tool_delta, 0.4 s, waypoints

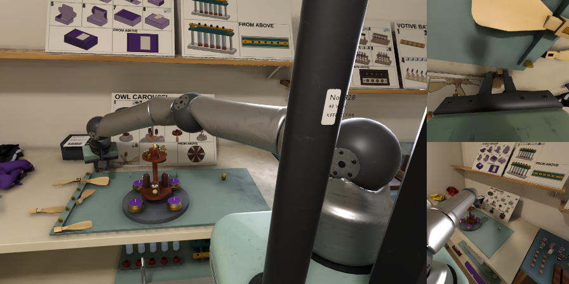R -403 479 912, -24 86 44, -88 0 -47, 23. Camera 1295, 1 36 93, 100 -4 0

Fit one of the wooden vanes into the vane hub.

R504489498500506500500
